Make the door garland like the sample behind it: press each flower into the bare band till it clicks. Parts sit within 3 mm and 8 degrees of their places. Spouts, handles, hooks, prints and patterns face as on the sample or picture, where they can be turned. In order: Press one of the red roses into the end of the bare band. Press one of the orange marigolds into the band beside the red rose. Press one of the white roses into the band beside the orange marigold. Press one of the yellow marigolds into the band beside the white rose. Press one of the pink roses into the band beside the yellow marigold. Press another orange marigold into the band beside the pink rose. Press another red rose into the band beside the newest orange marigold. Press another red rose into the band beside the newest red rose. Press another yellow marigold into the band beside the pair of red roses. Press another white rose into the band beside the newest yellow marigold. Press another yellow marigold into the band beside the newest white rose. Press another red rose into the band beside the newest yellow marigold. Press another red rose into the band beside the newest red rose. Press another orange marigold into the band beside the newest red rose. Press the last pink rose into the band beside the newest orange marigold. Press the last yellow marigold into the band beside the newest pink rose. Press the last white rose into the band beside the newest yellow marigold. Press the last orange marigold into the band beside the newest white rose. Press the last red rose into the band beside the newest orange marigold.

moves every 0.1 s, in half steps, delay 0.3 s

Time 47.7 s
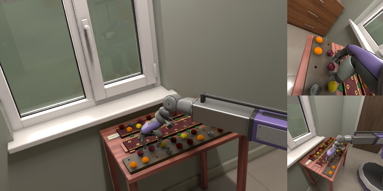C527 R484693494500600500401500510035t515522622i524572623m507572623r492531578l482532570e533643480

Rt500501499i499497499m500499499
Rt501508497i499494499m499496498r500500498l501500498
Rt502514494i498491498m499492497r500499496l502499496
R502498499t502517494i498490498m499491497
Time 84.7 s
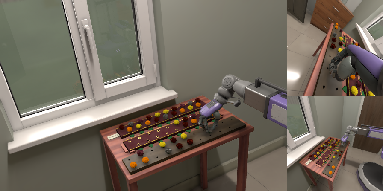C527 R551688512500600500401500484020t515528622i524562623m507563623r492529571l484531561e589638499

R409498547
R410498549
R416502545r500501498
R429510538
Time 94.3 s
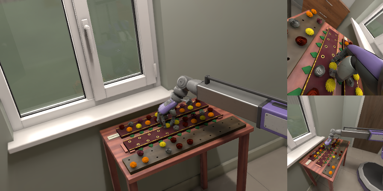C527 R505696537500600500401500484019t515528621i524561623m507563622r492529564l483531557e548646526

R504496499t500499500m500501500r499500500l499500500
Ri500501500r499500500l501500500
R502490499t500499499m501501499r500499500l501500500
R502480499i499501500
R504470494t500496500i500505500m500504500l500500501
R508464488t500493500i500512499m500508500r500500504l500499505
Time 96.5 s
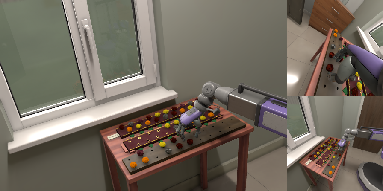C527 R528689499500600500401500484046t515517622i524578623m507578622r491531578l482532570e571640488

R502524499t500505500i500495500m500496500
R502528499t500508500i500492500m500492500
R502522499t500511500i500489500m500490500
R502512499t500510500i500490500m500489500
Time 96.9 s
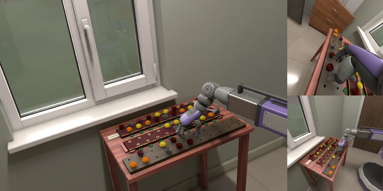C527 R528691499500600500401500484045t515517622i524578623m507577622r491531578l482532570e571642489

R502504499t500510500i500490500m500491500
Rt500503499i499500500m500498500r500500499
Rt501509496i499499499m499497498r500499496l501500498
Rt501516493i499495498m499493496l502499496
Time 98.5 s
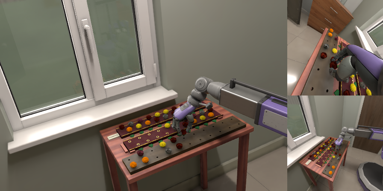C527 R517685510500600500401500484020t516530621i524565623m506565623r492528567l484530558e561637500

R458508548
R472518532
R484526519
R494524507
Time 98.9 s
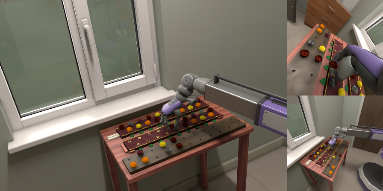C527 R507686522500600500401500483020t516530621i524565623m506565623r492528565l483531557e550638512

R500516500
hold
hold
R502498499t500515495r500501498
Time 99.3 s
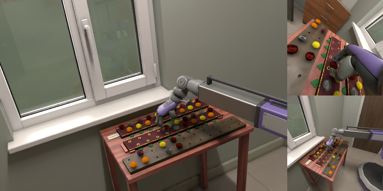C527 R504691525500600500401500484020t516530621i524565623m506565623r492528565l483531557e547642515

hold
hold
R504498499t502522492i498488497m499486494
R504500500t502524491i498487497m499485494
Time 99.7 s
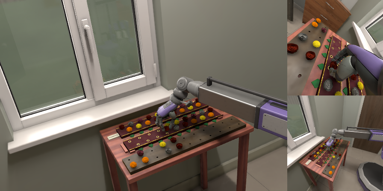C527 R504692525500600500401500484020t515530621i524565623m506565623r492528565l483531557e548642514

R504502500t502525490i498487496r499500498
R502504499
R502506499
R502506499r500500498
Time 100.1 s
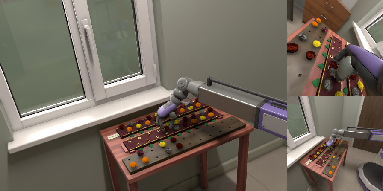C527 R504692525500600500401500484019t515530621i523564623m506565623r492529565l483531557e548643515

R502506499
R501506497
R502508499
R502508499
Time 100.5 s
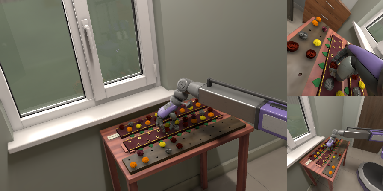C527 R504694525500600500401500484019t515530621i523564622m506564622r492529565l483531557e548644515

R502508499
R502508499
R502508499
hold
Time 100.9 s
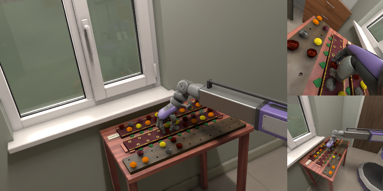C527 R504696525500600500401500484019t515530621i523564622m506564622r492529564l483531557e548646514

hold
R503502501t501513496i499494499m500493497r500500499l501500500
R503498501t500501500i500501500m500501500r500500499l500500499
R503496501t500499500r499500500l500500501
R502494499r499500500l500500501
R502486499t500499500i500500499m500501500r500500501
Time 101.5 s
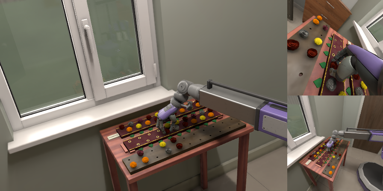C527 R504696525499600500401500484020t515530621i523565622m506565622r492529564l483531556e548646514

R504474499i500501500r501500500
R505466492t500495499i500505500m500505499
R507464480t500491500i500510501m500508500r500500504l500501504
R511470455t500490500i500512500m500510500r499502509l500501506
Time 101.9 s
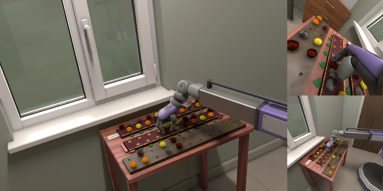C527 R504695525500600500401500484024t515528622i524566622m506567623r492529565l483531557e548644514

R518478435i500508501l500501510
R520488424i500503500r499502508l499501507
R521498426r500501503
R515506445r500501503l500501502
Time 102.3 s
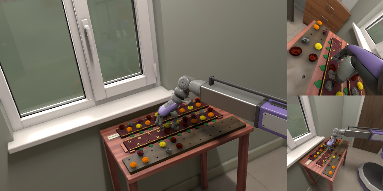C527 R506688519500600500401500484042t515519622i524577623m506576623r492529571l483532561e550639507

R511508468l500500504
R506506487
hold
hold
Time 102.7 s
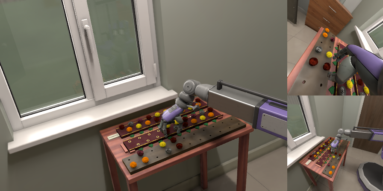C527 R509689506500600500401500484046t515517622i524578623m506578622r492531577l482533567e554640496

hold
R500510500t500503500i500497500m500497500
R499522498t500506500i500493500m500494500
R501526497t500509500i500490500m500491500
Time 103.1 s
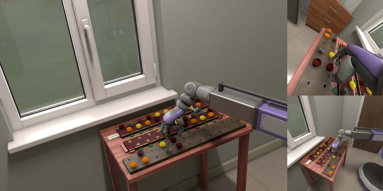C527 R510689506500600500401500484046t515517622i524578623m506578622r492532578l482532570e554640496

R502522499t500510500i500489500m501490500
R502514499t500510500i500489499m501489500
Rt500509500i500496500m500496500
Rt500498500m500501500
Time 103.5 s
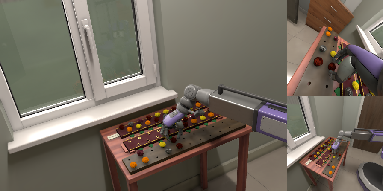C527 R509694505500600500401500484029t515525622i524569623m506569623r492532578l482532570e554644496

Rt501505498i499498500m499498499r500499499l501500500
R502500499t502511496i499494499m500493498r500499496l501499497
R502498499t502517494i499492498m500491497l502499496
R502486499i499492498r500499496
R503474501t501517495i499490498m499491497r500499496l502500496
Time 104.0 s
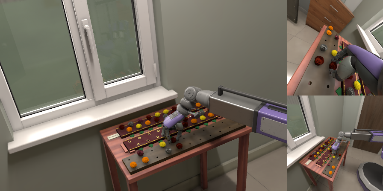C527 R509695505500600500401500484022t515528622i524565623m506566623r492531578l482532570e554645496

R498462507r500499496l501499496
R493456515r500499496l501499496
R479462536r500499496l501499496
R468474557t502517494r500499496
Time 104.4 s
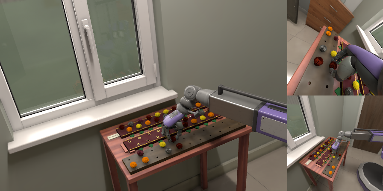C527 R509692506500600500401500484020t515529621i524564623m506564623r492530573l483531565e554642496

R458488576r500499496l501500498
R453494584r500499496l500501498
R454502582
R462510568r500500496l500501499
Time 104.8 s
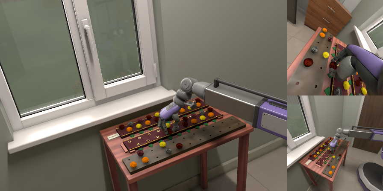C527 R504686514500600500401500483020t515529622i524564623m506564623r492529569l484530560e547637507

R475520546
R487526527
R495522510
R501514502
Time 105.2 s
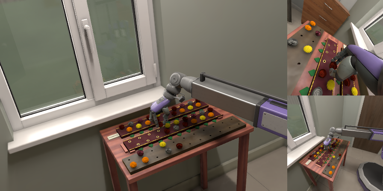C527 R495687530500600500401500483020t515529622i524564623m506564623r492528566l483531558e538639520

R501506497
hold
hold
hold
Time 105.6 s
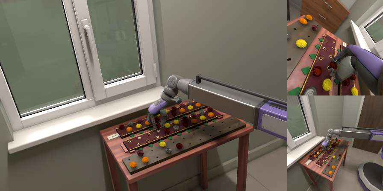C527 R494692532500600500401500484020t515529622i524564623m506564623r492528565l483531557e538642522

R502498499t503524490i497486496m500487495r499501498
R504500499t503526489m500486494
R504502499t503527489i497484496m500485494l501500500
R502504499
R502506499
R502506499m499486494
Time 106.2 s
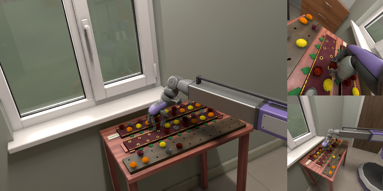C527 R494692532500600500401500484019t515529621i523564623m506564623r492529565l483531557e538643522

R502504499r500500498
R502506499i498486496m499487494
R502508499
R502508499
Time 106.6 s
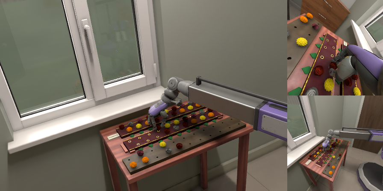C527 R494694532500600500401500484019t515529622i523563623m506563623r492529565l483531557e538644522

R502508499
R502510499
R502512499
hold
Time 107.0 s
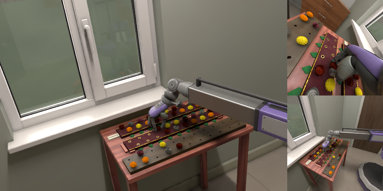C527 R494695532500600500401500484019t515529622i523563623m506563623r492529564l483531557e538645522

hold
R504502500t502515495i499493498m500493497r500500499l500500501
R504498500t501500500i500501500m500501500r500500501l500500501
R503496501t500499500r499500500l501500500
R502494499r500500499l501500500
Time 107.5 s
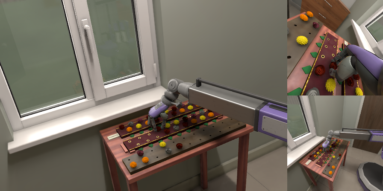C527 R494696532499600500401500484019t515529622i523563623m506563622r492529564l483531557e538646522

R502486499t500499500i499500500m500500499r500500499
R504474499i500501500m500501500
R502466493t500496500i500505500m500505500r500500501l500500501
R497464482t500493500i500510500m500508500r499501505l500500505
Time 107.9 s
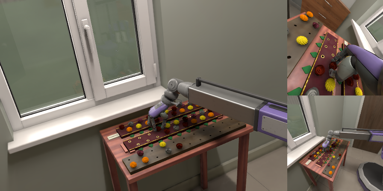C527 R494695532500600500401500484023t515527622i523565623m506565623r492529565l483531557e538645522

R490472461t500491500i500511500m500511500r499501506l500499507
R482478441i500509500m501509500l500501509
R476486421r500500506l500501505
R475494411r500500505l500501503
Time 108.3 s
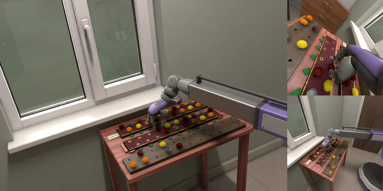C527 R493689530500600500401500484034t515522622i523572623m506571623r492529568l483530559e537640518

R473498406r500501503l500501502
R473498406r499502504l500501505
R473496406l500501505
R473496406r500501502
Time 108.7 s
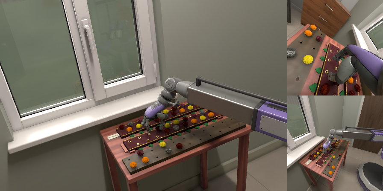C527 R488687514500600500401500484046t515517622i523578623m507578623r492529575l482531565e533638503

R470498404
R472498408
R477500417
R480502431
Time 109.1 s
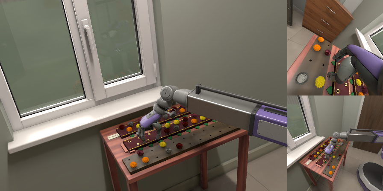C527 R482687494500600500401500484046t515517622i523578623m507578623r491531579l482532570e529638485

R486506452
R494508472
R498504488
R500500496
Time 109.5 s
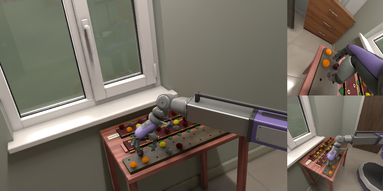C527 R477688479500600500401500484046t515517622i523578623m507578623r492532579l482532570e526639473

hold
hold
hold
R500512500t500503500m500497500
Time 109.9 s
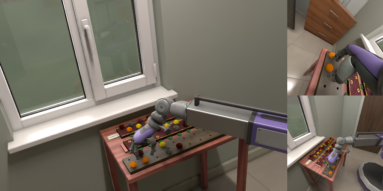C527 R477689476500600500401500484046t515517622i523578623m507578623r492532579l482532570e526640471

R501524502t500507500i501497500m500493500
R501528502t500510500i501493500m500490500
R502522499t500511500i500491500m500489500
R502512499t500510500i500490500m500489500
R502504499t500505500i500492500m500495500
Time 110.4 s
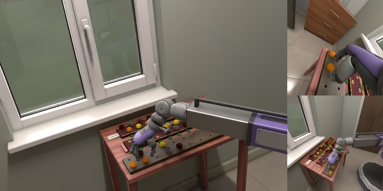C527 R477692476500600500401500484039t515521622i524577623m507574623r492532579l482532570e525643472

Rt500498500i500492499m500501500
Rt501506498i499496499m499496498r500500498
Rt501513495i499494498m499492497r500499496l501500497
R502496499t502519493i499493498m499490496l501499496
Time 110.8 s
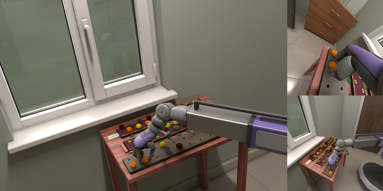C527 R477695476500600500401500484022t515528623i524566623m507566624r492532579l482532570e525645472

R502486499t501512496i499495499m500494498r500499496l502499496
R503474501r500499496l501499496
R505462507i499494499r500499496l501500496
R508456514r500499496l501499496
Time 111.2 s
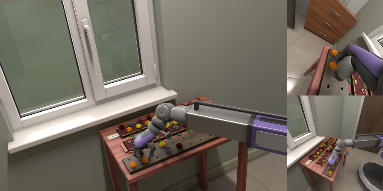C527 R477695476500600500401500484020t515530621i524565623m506565623r492531575l483531567e525644472

R515462533r500499496l501500496
R521474554m500493498r500499496l501500496
R528488573
R531494582t500511497r500499496l500500498
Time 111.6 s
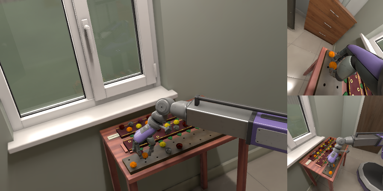C527 R477687478500600500401500484020t515529621i524565623m506565623r492530571l484530562e526638475

R535498587
R533498588r500500496l500501499
R533498588
R533498586
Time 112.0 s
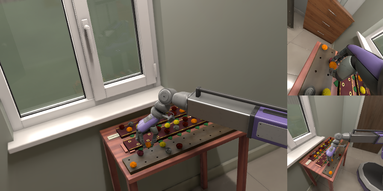C527 R483685494500600500401500483020t515529622i524565623m506565623r492528568l484530558e531637489

R531504576r500500497
R527510565
R519518544
R512526525
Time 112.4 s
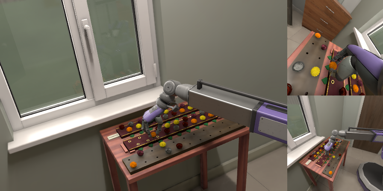C527 R489685512500600500401500483020t515529622i524565623m506565623r492529565l483531557e535637505

R506524511
R503516503
hold
R501500497
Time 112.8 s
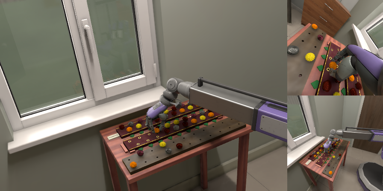C527 R492690520500600500401500484020t515529622i524565623m506565623r492529564l483531556e537641511

hold
hold
hold
R502498499t501517494i499492498m500490496
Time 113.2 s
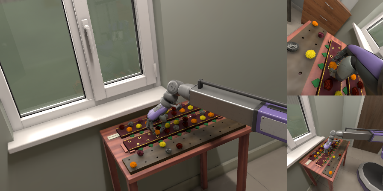C527 R492692520500600500401500484020t515529622i524565623m506565623r492529564l483531556e537642511

R504500499t502518494i499491498
R504502499t502520493i498490498m499488495
R502504499500502500500
R502504499
R502504499500500500500
R502506499
